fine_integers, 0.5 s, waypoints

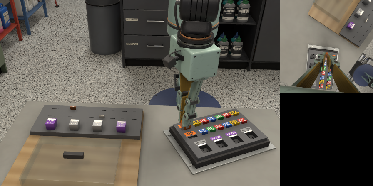R 1011 -109 108, -1 -1 -100, -91 -41 1, 7. Base. Camera 1729 -198 659, -84 -5 -55, -6 100 0
101113,-10922,10835,26256,-17025,-27,744,0,0,0

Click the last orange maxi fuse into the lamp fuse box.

101589,-8419,8846,26348,-17094,-36,0,1,5,4
